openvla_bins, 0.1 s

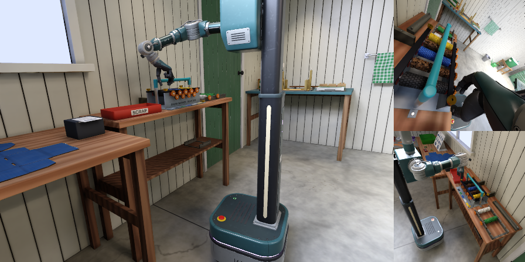R -190 -285 1299, 5 97 24, 84 -18 52, 35, tips 15 22 124, 23 72 125, 7 72 125, -10 40 66, -21 39 59. Base. Camera 1015, -4 -97 -25

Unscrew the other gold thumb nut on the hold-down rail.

128 129 128 127 129 129 92 128 128 128 128 128 128 128 128 128 128 128 128 128 128 128 128 128 128
